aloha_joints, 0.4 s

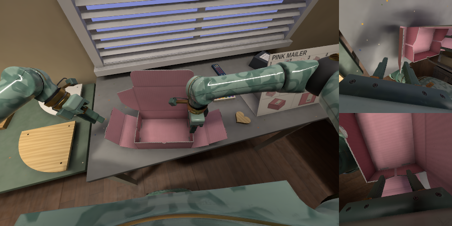R joints 90 36 -105 116 101 -90 23, 404 -129 86, 1 0 -100, 100 -7 1, 59. L joints 49 59 -43 108 126 -103 53, 427 248 146, -10 -47 -88, -28 -83 47, 43. Torso joints 300. Base. Head -6 56. Camera 150 -7 564, 56 -6 -83, -11 -99 0
[0.858, 1.032, -0.758, 1.893, 2.202, -1.800, 0.923, 0.39, 1.579, 0.623, -1.828, 2.016, 1.770, -1.570, 0.408, 0.53, 0.300, 0.000, 0.000, 0.000, -0.106, 0.978]

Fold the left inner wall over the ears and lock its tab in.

[0.680, 0.965, -0.743, 1.757, 2.010, -1.563, 0.852, 0.39, 1.559, 0.623, -1.833, 2.006, 1.743, -1.557, 0.400, 0.54, 0.300, 0.000, 0.000, 0.000, -0.106, 0.978]
